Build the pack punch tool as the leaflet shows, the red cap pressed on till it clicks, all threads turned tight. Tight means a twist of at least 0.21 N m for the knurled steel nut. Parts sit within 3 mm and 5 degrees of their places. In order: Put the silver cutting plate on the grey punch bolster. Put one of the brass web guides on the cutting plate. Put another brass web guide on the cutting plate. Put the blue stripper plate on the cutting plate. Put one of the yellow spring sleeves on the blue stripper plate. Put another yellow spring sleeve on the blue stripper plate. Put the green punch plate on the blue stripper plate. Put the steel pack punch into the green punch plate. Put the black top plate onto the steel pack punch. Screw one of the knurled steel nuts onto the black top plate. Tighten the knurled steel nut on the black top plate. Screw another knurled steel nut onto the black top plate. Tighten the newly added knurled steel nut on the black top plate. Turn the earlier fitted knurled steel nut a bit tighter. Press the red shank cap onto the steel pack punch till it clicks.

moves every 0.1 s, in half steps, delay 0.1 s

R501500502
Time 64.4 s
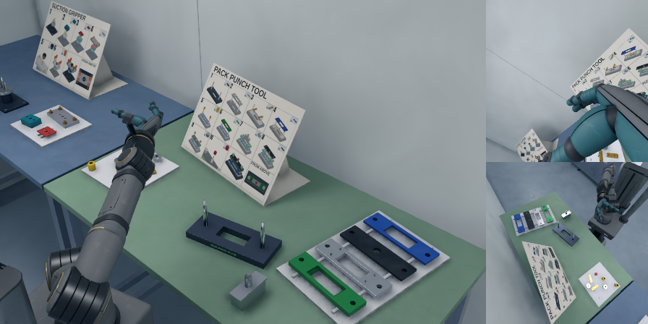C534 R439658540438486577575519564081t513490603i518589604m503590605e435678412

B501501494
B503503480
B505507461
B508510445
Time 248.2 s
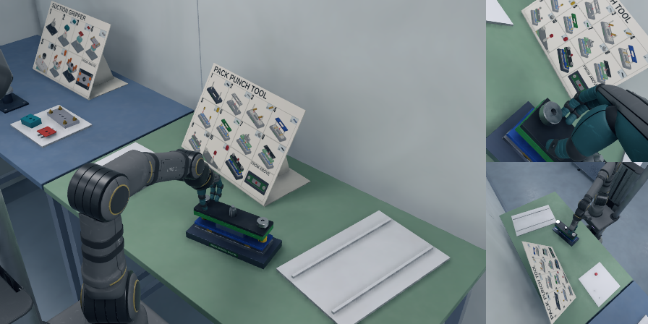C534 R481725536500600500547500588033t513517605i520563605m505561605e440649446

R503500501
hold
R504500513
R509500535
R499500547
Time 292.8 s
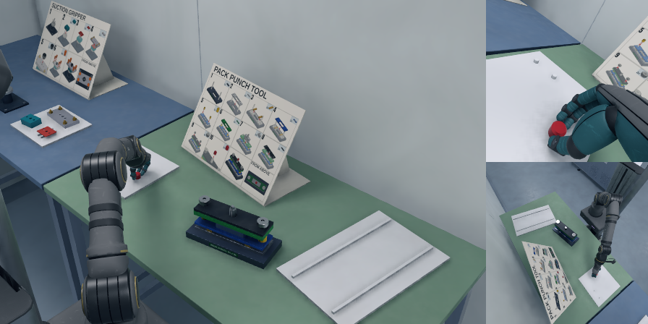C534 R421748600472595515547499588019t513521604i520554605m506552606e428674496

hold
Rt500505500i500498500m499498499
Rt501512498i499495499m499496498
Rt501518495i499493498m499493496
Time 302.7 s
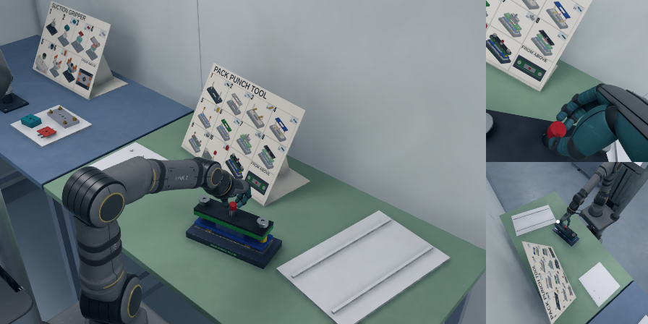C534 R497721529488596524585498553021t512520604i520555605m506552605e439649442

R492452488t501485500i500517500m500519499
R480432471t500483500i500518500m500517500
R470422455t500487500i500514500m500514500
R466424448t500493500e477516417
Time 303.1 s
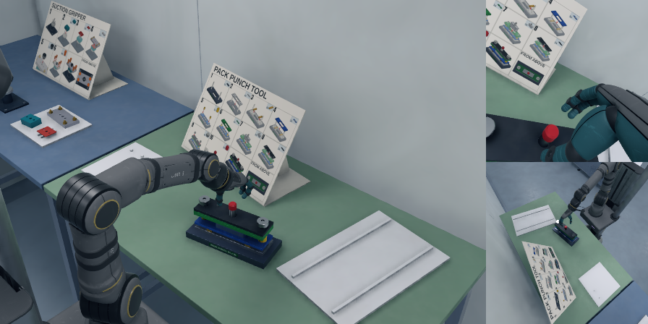C534 R495713526488596524585498553060t512503605i520576605m506575606e438649438

R471440457e484516434
hold
R494486489
hold
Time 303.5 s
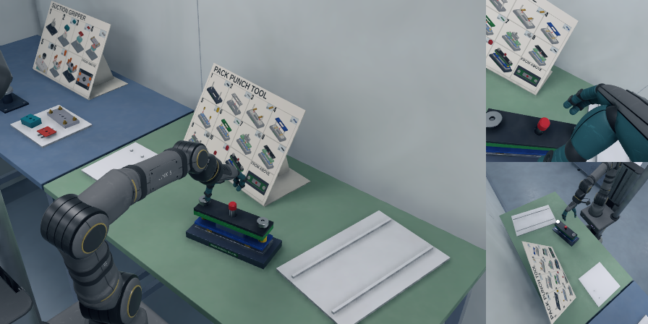C534 R490704519488596524585498553070t512498605i520581605m506581605e434651426

hold
hold
hold
hold
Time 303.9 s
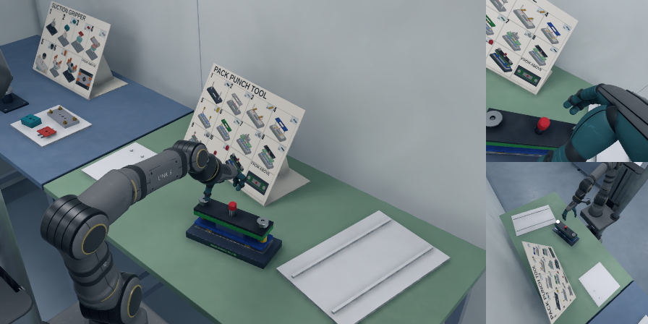C534 R490704519488596524585498553070t512498605i520581605m506581605e434651426

hold
hold
hold
hold
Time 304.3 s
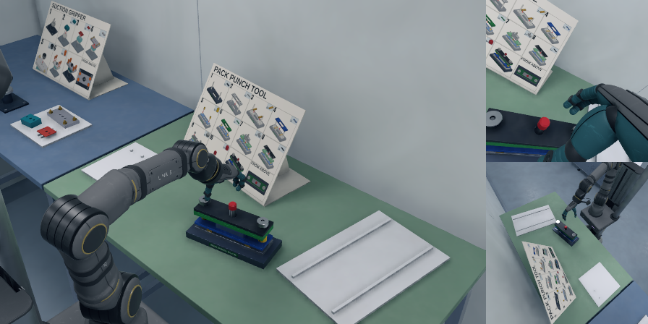C534 R490704519488596524585498553070t512498605i520581605m506581605e434651426

done
